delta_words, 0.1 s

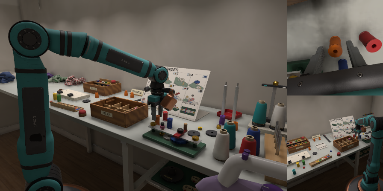R 69 374 946, 0 100 0, 61 0 79, 48. Base. Camera 1220, 0 26 96, 100 1 0

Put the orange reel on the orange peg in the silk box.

R right 1 down 6 B500500500
